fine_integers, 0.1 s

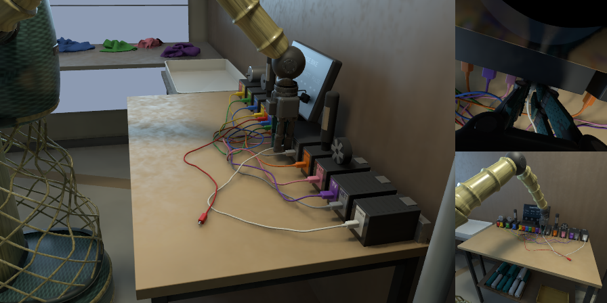R 866 -376 48, 0 0 -100, 9 -100 -1, 12. Base. Camera 563 -1402 523, 13 89 -43, 99 -14 2
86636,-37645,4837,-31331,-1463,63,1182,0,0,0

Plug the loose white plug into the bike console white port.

86638,-37608,4762,-31321,-1476,93,2682,-16,0,-4
